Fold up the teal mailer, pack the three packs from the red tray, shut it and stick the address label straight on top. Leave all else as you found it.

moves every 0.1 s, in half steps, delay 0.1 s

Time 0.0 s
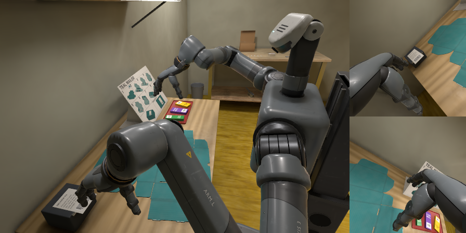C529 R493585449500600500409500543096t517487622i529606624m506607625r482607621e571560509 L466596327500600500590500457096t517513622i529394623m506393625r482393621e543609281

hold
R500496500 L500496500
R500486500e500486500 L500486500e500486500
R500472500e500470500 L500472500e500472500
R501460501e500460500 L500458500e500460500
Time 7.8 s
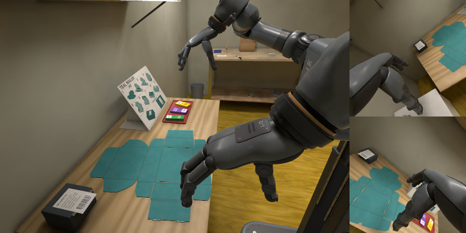C529 R522550429500600500402500521096t517487622i529606623m506607625r482607621e585526504 L523562304500600500598500478096t517513622i529394623m506393625r482393621e609575277

R487536532503490497500 L477532531497508497500
R475562553503482494500 L458556551494514495500
R469574566503478494500 L449566562493516496500
R467574568503478494500 L446566565494518497500
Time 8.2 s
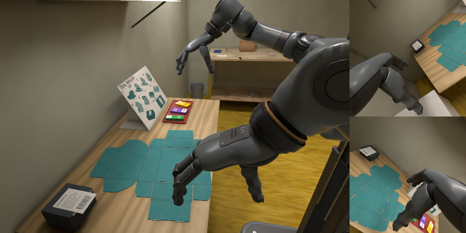C529 R521555433502600501401502516096t517487622i529606623m506607625r482607621e589530509 L521567308502600499597498475096t517513622i529394623m506393625r482393621e607574277

R469572566504478496500 L449566562496518496500
R470570562504478496500 L451566559496516496500
R471572561504478496500e528524520 L451568559494516497500
R470572562503478494500e520522513 L449568562494518497500
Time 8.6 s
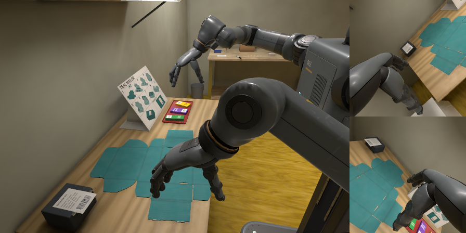C529 R513573449506600504400506498096t517487622i529606623m506607625r482607621e596538515 L508583323506600493592492461096t517513622i529394623m506393625r482393621e600568276

R467572565503478494500e517520511 L447566563494518497500
R466572564503478494500 L447566563496516496500
R467570562504478496500 L449564562496516496500
R467570559504480496500 L449564562496516496500
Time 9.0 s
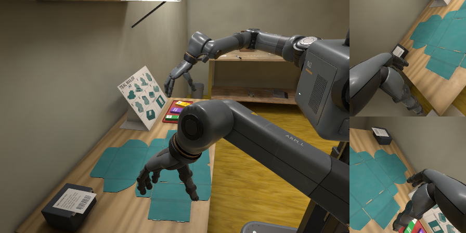C529 R507588463510599508402511481096t517487622i529606623m506607625r482607621e599542517 L497597335508599488586486451096t517513622i529394623m506393625r482393621e587565279

R469572561505480494500 L450566563494516497500
R467570559505478494500 L449564564496516499500
R467570559503478494500 L449564564496518499500
R466572561503478494500 L456558557496516496500
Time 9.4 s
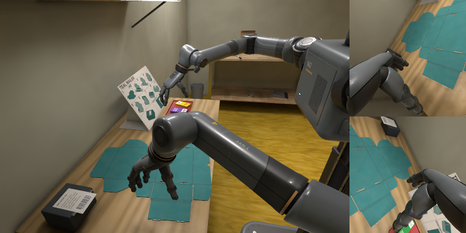C529 R499603476512598513407516467096t517487622i529606623m506607625r482607621e597548517 L487611348510598483579481442096t517513622i529394623m506393625r482393621e572573289

R466572561504478496500 L475534534
R471564552504480496500e474520478
R486534527
R497504506501496501500
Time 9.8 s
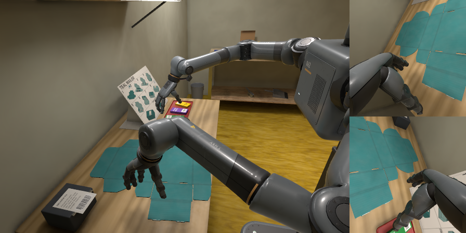C529 R492619489515597517414521453096t517487622i529606623m506607625r482607621e592554512 L480619356511597480574478437096t517513622i529394623m506393625r482393621e565576297

hold
hold
hold
R497536500 L499534499
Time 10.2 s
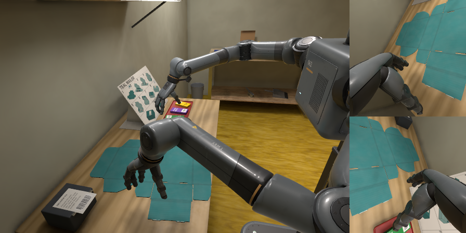C529 R492620489514597518415521451096t517487622i529606623m506607625r482607621e591554512 L481619355510597480575479437096t517513622i529394623m506393625r482393621e565576297

R497570497 L498570496
R498588496 L498586496
R496582496 L497584497
R497582497 L500582497500500503500
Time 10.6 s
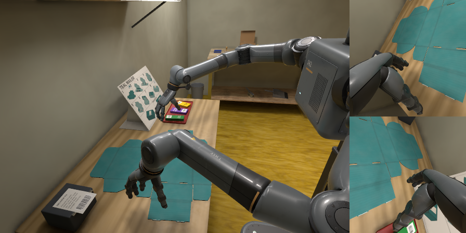C529 R491632489514597518415521451096t517487622i529606623m506607625r482607621e590560510 L480630355511597480575479437096t517513622i529394623m506393625r482393621e567580299

R499578499 L501576499
R504564498 L504560498
R507544498 L507542498
R517520499e509500508 L517522496
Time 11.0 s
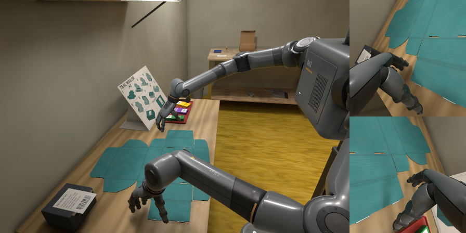C529 R491648488514597518415521451096t517487622i529606623m506607625r482607621e588568506 L480646354510597480575480437096t517513622i529394623m506393625r482393621e569586301

R527506497 L527506497
R537500498500502500500 L527498497500502500500
R541500500500504500500 L526498502500504500500
R544500500 L526500502500504500500
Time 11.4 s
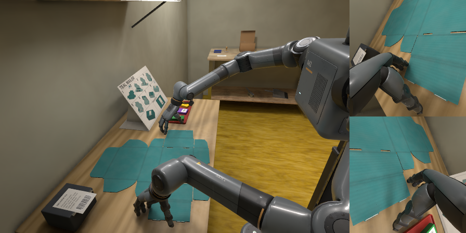C529 R496651488513598518415520452096t517487622i529606623m506608624r482607621e591567509 L485649354510598480575480437096t517513622i529394623m506393625r482393621e572587299

R550502499501504499500 L528500502499504499500
R558500499501506499500 L534500501499506499500
R564500499500506500500 L538500503500506500500
R569502499500506500500 L541500503500506500500
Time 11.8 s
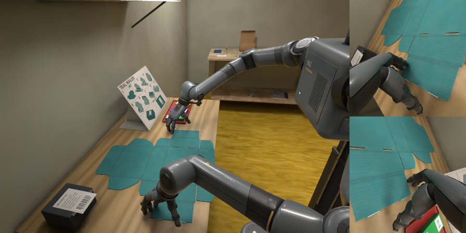C529 R506651488514597518413521455096t517487622i529607623m506607624r482607621e600566515 L491649354509597479572479434096t517513622i529394623m506393625r482393621e575587296

R572502498499506499500 L543500504500506500500
R572502498499506499500 L541500503500508500500
R568502497501506499500i500499500 L538500503
R559502498501506499500 L534500501501506499500
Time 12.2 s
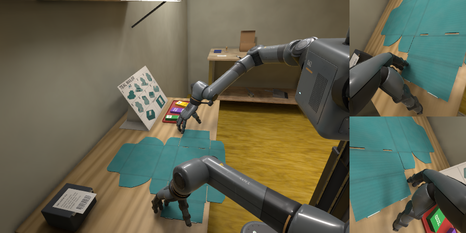C529 R520651488514598516411520458096t517487622i529607623m506607624r482607621e612563521 L499649355508597479570480431096t517513622i529394623m506393625r482393621e581586291

R552502499 L531500502
R545502498499504499500 L527502503499504499500
R540502498i500499501 L521502503499504499500
R523502499500502497500 L513500501
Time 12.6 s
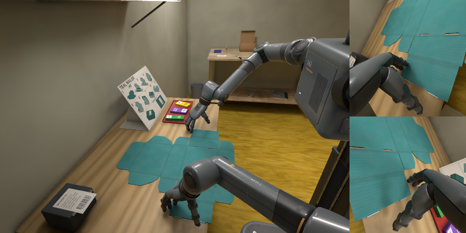C529 R533651487515598516410520462096t517487622i529606623m506608624r482607621e621560524 L506649355507598479567480428096t517513622i529394623m506393625r482393621e584585289

L506500500
R500502500
Rm500499500
Ri500501500
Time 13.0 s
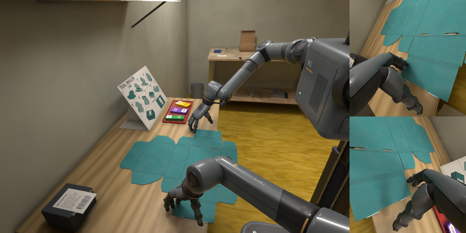C529 R536650487515598516409520463096t517487622i529606624m506608624r482607621e623559525 L508649355507597479566479428096t517513622i529394623m506393625r482393621e585584288

Rt517508502i501507497m500502500r500501500
Rt548538497i502517491m500512499r499508497
Rt559568480i504531479m500526492r498520491
Rt538588460i503529478m500536484r497525486
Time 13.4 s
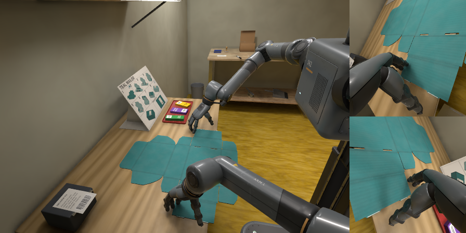C529 R536650487516598516409520463096t527492623i529609622m506608624r482608621e623559525 L508649355507597479566479428096t517513622i529394623m506393625r482393621e585584288

Rt496581455i503523479m500529483r497526482
Rt478552470i501510490
Rm500508493r499509491
Ri500503496m500506494r500504495
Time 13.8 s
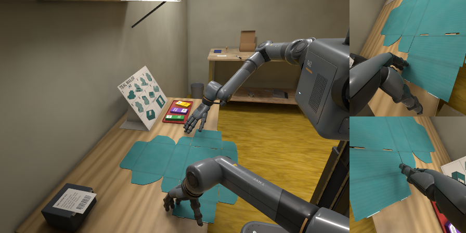C529 R536651487516597516409521463031t569596577i533641599m506647607r479640602e623559525 L508649356507597479566479428096t517513622i529394624m506393625r482393621e585584288

R497500503499498501500t495503499 L500496500
R489504515493490507500t499501499e499488501 L496468504
R478508526485480513500i500502498 L495442512501498501500t500499500r500501500
R473508532482476516500 L503448527503494503500i500501500m500501500
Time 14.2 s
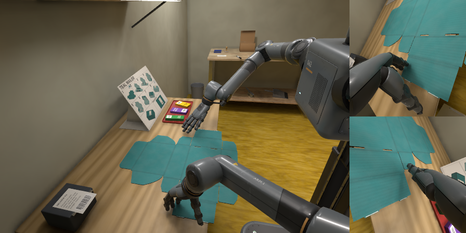C529 R535651488514598514410518460028t559603574i533642598m506653601r478644597e623558525 L508647356507597479566479428096t517513622i529394623m506393625r482393621e585583288

R472508534482476516500t499500500 L516472542503492503500t500498501i500502501m500503500r500502500
R470510532482476516500i500502498 L528490567506486503500
R466512528482476516500 L539500588509482505500t500498501i500502501m500503500r500503500
R467516521481476518500t499500500 L545502596510480507500
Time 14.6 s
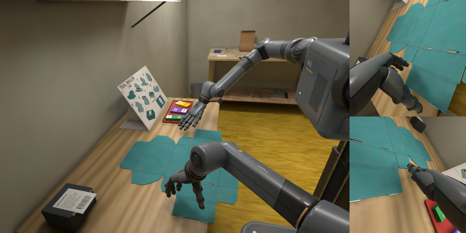C529 R530653494502600504417504445028t559603574i533643596m506653601r478644597e620556525 L510639362506598481570482431096t517511622i529395624m506395624r482395621e584585289

R471522514481474518500 L547502597510480507500t500497501i500503501m500503500r500502500
R472532507481474518500 L548502598509480505500t500492502i500504501m500501500r500502500
R472540501481474518500 L548502596509480505500t500483503i499508502m500504500r500503500
R469546498481474518500 L548502596512480505500t500499500i500502500m500501500
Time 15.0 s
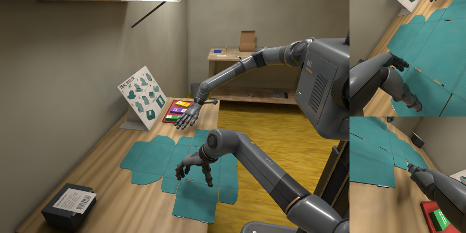C529 R521658498488599488430483430028t558603574i533644596m506653601r478644597e617568521 L520640386504599490581491442092t517507624i529399625m506398624r482398621e584598299

R470544497485478516500 L545502593512480505500t500493501i500504500m500505500r500503500
R484528496491488510500 L542506585509482505500t500506498i500497499m500502500
R497510500497496503500 L537514569506486505500t500501500i500499500
L529528546504490504500t500494500i500503500m500503500e508520532
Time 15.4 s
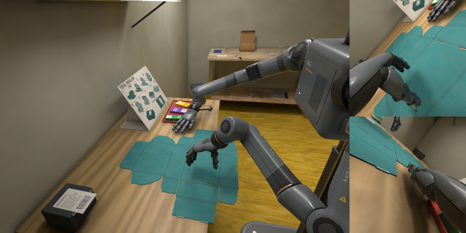C529 R515666496481594474444467424028t558603574i533644596m506653601r478644597e608583512 L529640406501600497589498455080t517499625i528404626m506402624r483401621e586609314

L517540523t500503499i500501499m500501500
L505550507i500499499m500499500
L499552499501500501500m500499500
L503530497505500515500m500499500
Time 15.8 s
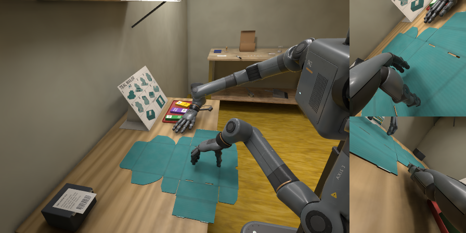C529 R516666497481595474444467424028t558603574i533644596m506653601r478644597e608583512 L533648413499600499591500459082t517502624i528404625m506403624r483402621e588612319

L507504498508500529500
L513496495509500535500
L513496495510500534500
L507498498507502522500
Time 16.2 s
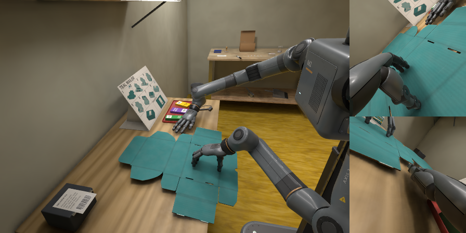C529 R516666497481595474444468423028t558603574i533644596m506653601r478644597e608583512 L534651412482598504590517460086t516504623i528402625m506402624r483402621e594613315

R499500499 L503502500
hold
hold
hold
